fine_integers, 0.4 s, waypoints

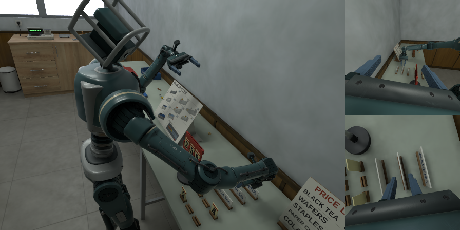R 536 -352 908, 2 44 -90, 100 -1 2, 32. L 443 97 1312, 19 -96 -18, -96 -15 -25, 110. Base. Camera -94 -852 1658, 38 78 -50, 91 -40 7
53554,-35194,90840,-19820,-19763,-4753,3152,44304,9717,131226,13761,-14550,14122,11000,0,0,0

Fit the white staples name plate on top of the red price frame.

53459,-35008,85886,-19778,-19794,-4730,3152,44324,9690,131216,13763,-14550,14120,11000,-26,24,1
